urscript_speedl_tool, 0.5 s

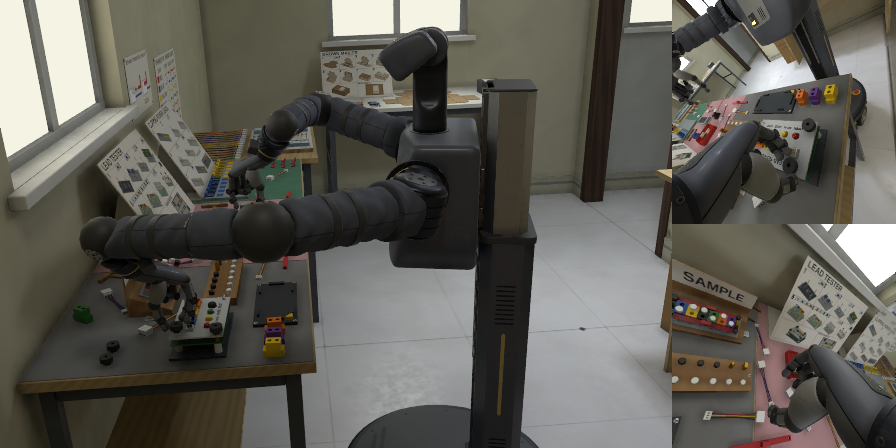R -234 496 1487, 0 100 0, -91 0 41, 29, tips 15 16 124, 15 78 126, 6 43 74, -10 40 66, -22 39 60. L -326 585 1085, 0 100 -1, -68 0 -74, 27, tips 16 -26 124, 23 -68 125, 6 -68 125, -10 -40 66, -22 -39 59. Base. Camera 659, -1 35 94, 100 4 0

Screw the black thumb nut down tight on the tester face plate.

speedl(in_tool([0.000, 0.000, 0.000, 0.00, 0.00, 0.00]), a=5) # right
rq_move(177) # right
set_thumb([0.000, 0.000, 0.000]) # right
set_index([0.000, 0.000, 0.000]) # right
set_middle([0.000, 0.000, 0.000]) # right
set_ring([0.000, 0.000, 0.000]) # right
set_little([0.000, 0.000, 0.000]) # right
speedl(in_tool([0.000, 0.000, 0.005, 0.00, 0.01, -1.99]), a=5) # left
rq_move(205) # left
set_thumb([-0.002, -0.007, 0.000]) # left
set_index([0.000, 0.012, -0.001]) # left
set_middle([0.000, 0.010, 0.000]) # left
set_ring([0.000, 0.000, 0.000]) # left
set_little([0.000, 0.000, 0.000]) # left
set_base([0.000, 0.000, 0.000])
